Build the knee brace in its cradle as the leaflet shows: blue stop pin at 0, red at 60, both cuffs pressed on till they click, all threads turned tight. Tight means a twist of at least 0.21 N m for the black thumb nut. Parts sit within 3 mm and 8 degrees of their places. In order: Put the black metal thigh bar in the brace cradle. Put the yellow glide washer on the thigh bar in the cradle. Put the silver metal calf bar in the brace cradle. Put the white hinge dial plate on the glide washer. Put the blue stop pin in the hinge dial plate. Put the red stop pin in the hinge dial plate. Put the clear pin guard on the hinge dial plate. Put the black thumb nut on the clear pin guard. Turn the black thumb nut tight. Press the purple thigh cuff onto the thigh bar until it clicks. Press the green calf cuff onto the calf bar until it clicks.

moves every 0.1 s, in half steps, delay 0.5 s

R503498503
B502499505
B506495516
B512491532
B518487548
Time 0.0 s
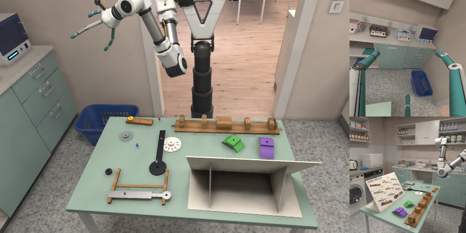C539 R395598526420550533549523584175t500404700i583548700m417548700e493643521

B523483560
B526481568
B528481571
B527482571
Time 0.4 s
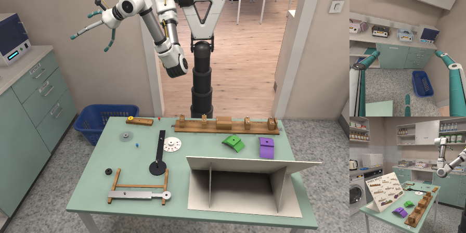C539 R396598521419550530546523586175t500404700i583548700m417548700e493643520

B525483566
R508494506 B522485556
B517489543
B510493528
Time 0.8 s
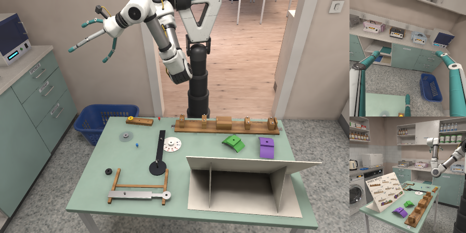C539 R402599488415550516530523593175t500404700i583548700m417548700e498643506

hold
hold
hold
hold
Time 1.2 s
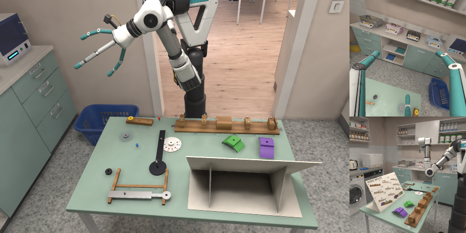C539 R414599459413550502515523596175t500404700i583548700m417548700e508643491

hold
hold
hold
hold
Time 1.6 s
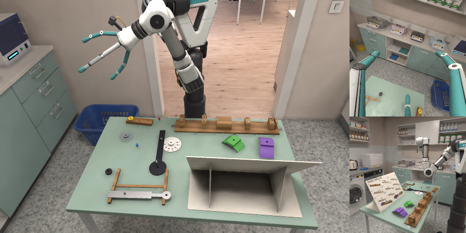C539 R419598452413550497510523597175t500404700i583548700m417548700e511643488

hold
hold
hold
hold
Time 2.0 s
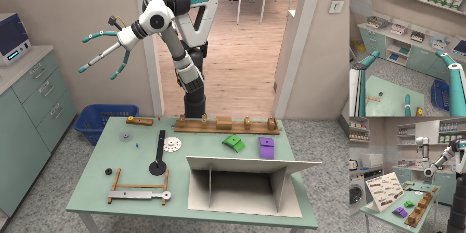C539 R419598452413550497510523597175t500404700i583548700m417548700e511643488

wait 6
R498488499507508516500t500503500i497499500m503499500
R496476494513518531500t500509500i492496500m508496500
R498462484519528553500t500512500i490494500m510494500
R503452477524532568500t500511500i491494500m509494500
R513446473525534582500t500511500i491494500m509494500e409556525
R524444473524534588500t500511500i491495500m509495500e396554526
R535446473521534591500t500511500i490495500m510495500e388550525
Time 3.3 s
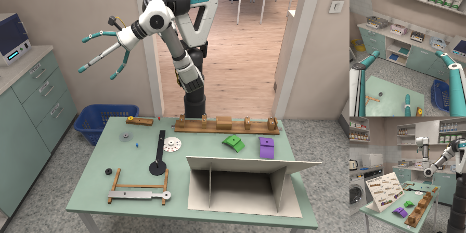C539 R419598452413550498510523597175t500404700i583548700m417548700e511643488

R543452474519532595500t500511500i490495500m510495500e382540523
R548460479515532595500t500511500i490494500m510494500e377534521
R550468484512532596500t500511500i491494500m509494500e369524518
R550478490509532594500t500511500i490494500m510494500e365514513
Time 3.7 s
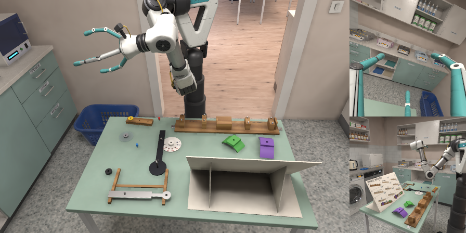C539 R418590450403518518520515597147t500420700i570540700m430540700e502650491

R548486494506532596500t500511500i490494500m510494500
R546494498503530597500t500511500i490494500m510494500
R546498499501528598500t500512499i490494500m510494500
R546506499503524598500t500512489i490494492m510494492
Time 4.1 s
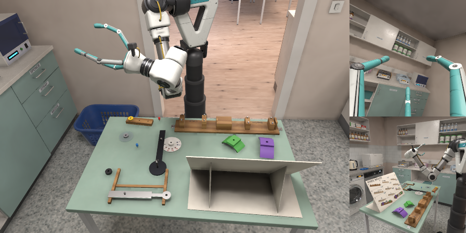C539 R424579446412467534530517594118t500435700i557533700m443533700e484658495

R546512498503522598500t500512478i489494481m511494481
R547520496505520597500t500511471i490494471m510494471e352456517
R545526495505520597500t500506494i495497498m505498498
R545534495507518598500t500514495i484491493m516491493
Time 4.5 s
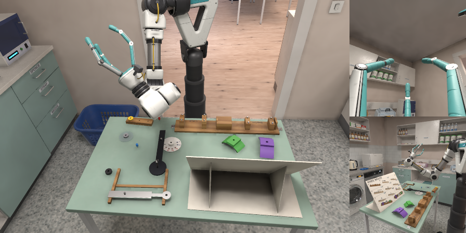C539 R433574445441431543534527590092t500448700i546526700m454526700e463660498

R545540495506518600500t500501494i498499491m502499491
R545548497504516601500t500508492i489494489m511493489
R543554496502514600500t500514490i483491489m517490489
R538562498499512601500t500504498i499500497m501500497
